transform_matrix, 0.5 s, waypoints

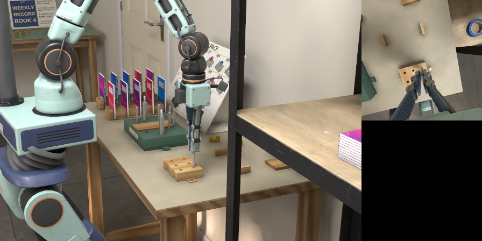R 340 -224 97, 0 -1 -100, -13 -99 1, 6. Camera -421 -1491 662, 47 82 -32, 87 -49 0
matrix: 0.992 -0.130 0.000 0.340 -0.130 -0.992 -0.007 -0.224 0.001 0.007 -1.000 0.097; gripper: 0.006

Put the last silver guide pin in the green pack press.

matrix: 0.992 -0.129 0.001 0.339 -0.129 -0.992 -0.007 -0.159 0.002 0.006 -1.000 0.157; gripper: 0.000
